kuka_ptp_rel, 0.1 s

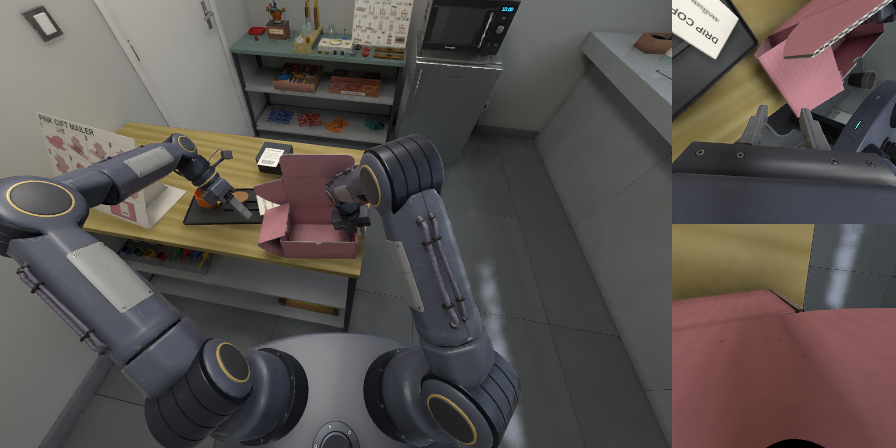R joints -37 62 -24 87 -14 48 34, 496 -68 25, 1 -24 -97, -1 -97 24, 32. L joints 37 45 33 74 -13 80 -43, 497 270 140, -20 -53 -82, -58 -62 54, 40. Torso joints 553. Base. Head 0 54. Camera 44 2 717, 58 0 -81, 0 -100 0

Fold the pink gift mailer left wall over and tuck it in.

R: GRIP(32.2)
L: PTP_REL {A1 1.83, A2 0.69, A3 -0.20, A4 1.11, A5 3.33, A6 -1.85, A7 2.73}
